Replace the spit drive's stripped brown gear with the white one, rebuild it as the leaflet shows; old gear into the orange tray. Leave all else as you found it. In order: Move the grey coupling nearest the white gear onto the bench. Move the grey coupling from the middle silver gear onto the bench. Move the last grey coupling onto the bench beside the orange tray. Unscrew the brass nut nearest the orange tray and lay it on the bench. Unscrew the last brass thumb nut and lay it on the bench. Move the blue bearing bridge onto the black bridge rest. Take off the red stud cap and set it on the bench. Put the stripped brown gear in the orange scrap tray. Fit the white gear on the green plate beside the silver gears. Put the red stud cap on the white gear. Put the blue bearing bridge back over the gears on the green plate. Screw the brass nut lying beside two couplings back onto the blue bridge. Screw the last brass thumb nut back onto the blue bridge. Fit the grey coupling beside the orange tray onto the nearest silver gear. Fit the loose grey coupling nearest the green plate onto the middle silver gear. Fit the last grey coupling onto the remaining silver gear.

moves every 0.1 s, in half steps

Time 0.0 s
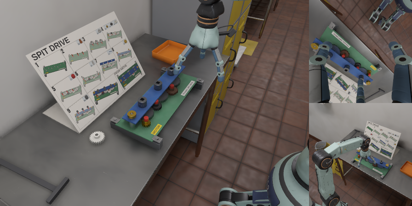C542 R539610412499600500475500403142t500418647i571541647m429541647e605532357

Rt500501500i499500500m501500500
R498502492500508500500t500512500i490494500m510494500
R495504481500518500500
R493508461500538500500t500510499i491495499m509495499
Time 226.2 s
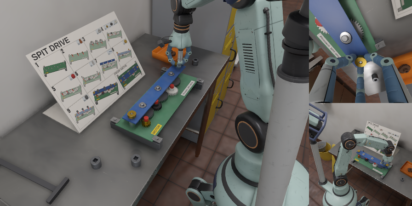C542 R527636460500600500511500599023t500480646i517509646m483509646e556537387

R500498500500616498500
R500498502501616498500
R500498500502616500500
R500498500502618500500i480491489
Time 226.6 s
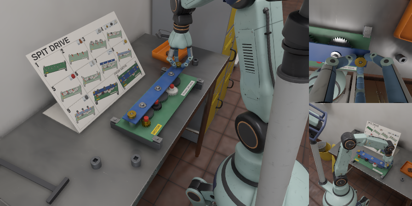C542 R527636460500600500584500554023t500480646i517509646m483510646e555537387

R500498502500618500500
R500498500500618500500
R500498500500618500500
R500498500501612498500t500513494i481493491m515489491
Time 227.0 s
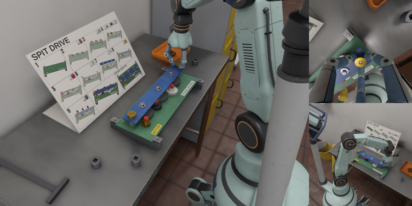C542 R527636460500600500595500469022t500481646i518506646m485512646e555537387

R500498500500570498500t500509496i483498493m511488493
Ri482501493m510486493
R500498500500504500500t500511495i480500491m511483491
Rt500512494i478500490m513482489
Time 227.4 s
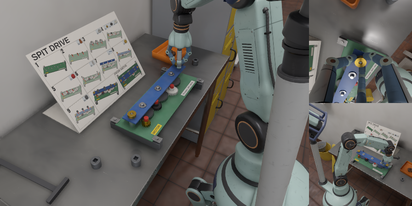C542 R527636461500600500581500442023t500481646i518505646m485514646e555537388

Rt500514494i476499489m515480488
Rt500510495i483495492m514488492
R500500498t500503499i494500498m504495498
Rt500499500i501500500m499501500
Rt500497500i503502500m497501500
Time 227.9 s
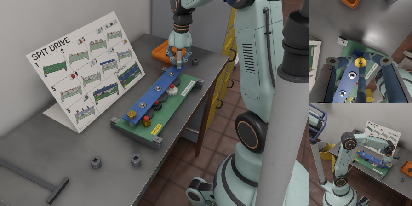C542 R527636461500600500581500442024t500480646i519505646m485514646e555537387

Rt500495500i504503500m495502500
Rt500490500i507508500m490502500
Rt500492500i506508500m492501500
Rt500496500i503506500m495500500
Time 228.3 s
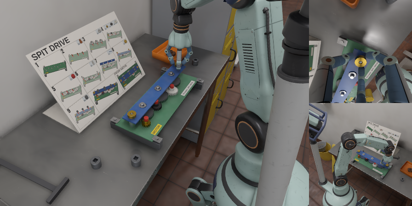C542 R527636460500600500581500442041t500472646i525512646m477516646e555537387

Rm498499500
Rt500500501
R500498500
R500488500
R502476501500492500500t500498500i501501500m498501500
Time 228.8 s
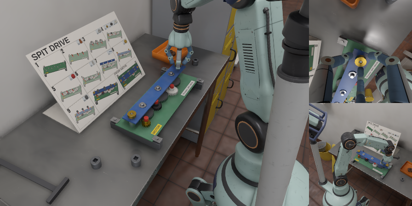C542 R527635460500600500581500442043t500471647i526514646m475515646e555537387

R509474514500458500500
R518478527500422500500
R525490537500404500500i501501500
R528504543499400502500
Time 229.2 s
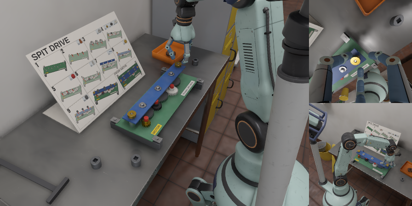C542 R530631465500600500599500487046t500469647i527515646m473516646e556537389

R530514542498400500500
R530516542500400500500
R528516543500398502500
R530518542500398502500
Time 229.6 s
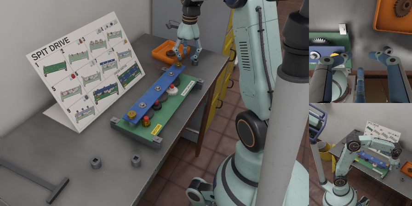C542 R537634475500600500581500559047t500469647i527516646m473516646e556540397

R530518542500398500500
R528516543500400500500
R528516543500400502500
R528518541500400502500
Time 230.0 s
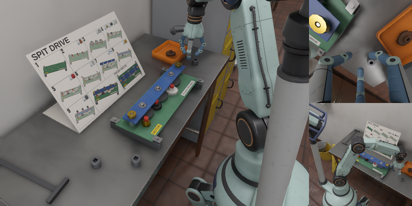C542 R543638484500600499518501598047t500469647i527516646m473516646e557544405

R530520540502398500500
R528520541502398500500
R526524539500400500500
R524530533500404500500
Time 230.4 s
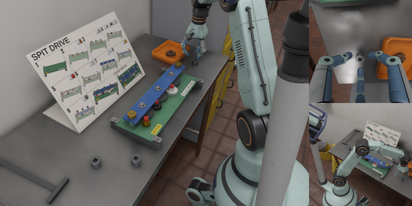C542 R549642493500600500445500583047t500469647i527516646m473516646e559549413

R518530523500420502500
R509526512500440502500
R503516505500466500500
hold
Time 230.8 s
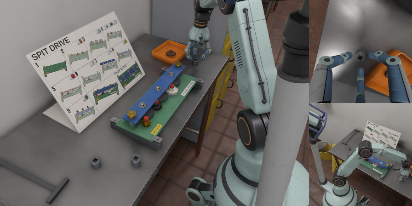C542 R552648496500600499414500550047t500469647i527516646m473516646e559552417

hold
hold
hold
R502508500
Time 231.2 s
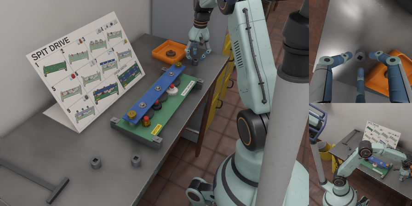C542 R552648496500600500413500550047t500469647i527516646m473516646e559552417

R502516500
R502524500
R502530500t500505500i496498500m504498500
R500526500502500500500
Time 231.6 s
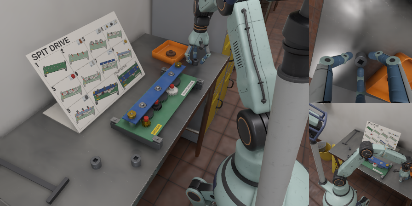C542 R552653496500600500413500550043t500471647i526515646m474515646e559554419

R500518500t500505500i496498500m504497500
Rt500505500i496498500m504497500
Rt500505500i496498500m504497500
R500500500t500505500i496498500m504498500
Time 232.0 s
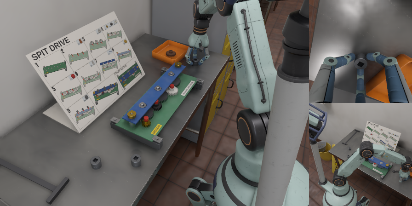C542 R552655496500600500413500550032t500477647i521513646m479512647e559554419

Rt500505500i496498500m504498500
Rt500499500i496497500m504498500
Rt500503499i497498499m504498499
Rt500510496i489493495m511493495
Rt500517493i482490490m518490490
Rt500517492i480489489m520488488
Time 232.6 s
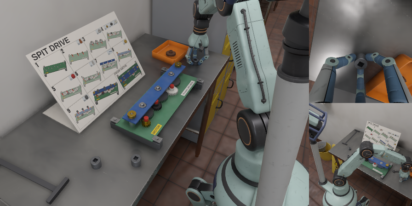C542 R552655496500600500413500550027t500480647i519511646m481511647e559554419

hold
R500498500i481488489m519489489
R500486500
R500470498
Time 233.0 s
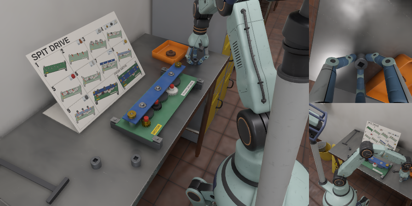C542 R552654496500600500413500550026t500480646i518512646m482510646e559554419

R491444488
R482424473
R468424450
R456434432
